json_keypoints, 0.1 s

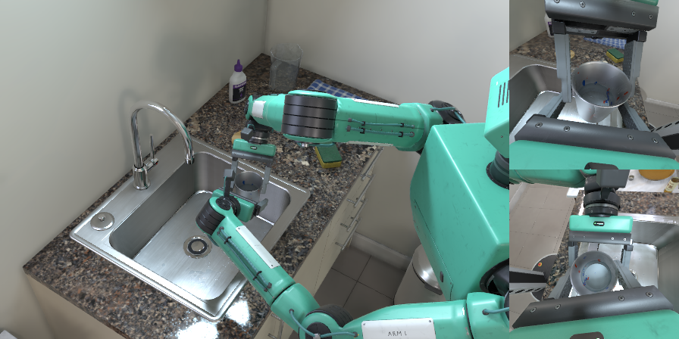R 511 -314 172, 20 59 -78, 95 -32 0, 75. L 511 -317 130, -49 -72 -49, -83 56 0, 96. Camera 672 631 1207, -13 -69 -71, -99 13 5
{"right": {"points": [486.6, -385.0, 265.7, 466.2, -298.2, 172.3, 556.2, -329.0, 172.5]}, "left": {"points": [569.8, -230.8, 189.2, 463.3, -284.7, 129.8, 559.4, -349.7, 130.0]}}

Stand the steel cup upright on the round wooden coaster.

{"right": {"points": [484.7, -391.6, 265.5, 471.0, -306.0, 172.2, 551.0, -335.7, 172.3]}, "left": {"points": [586.2, -204.7, 205.8, 479.7, -258.7, 146.6, 575.8, -323.7, 146.8]}}
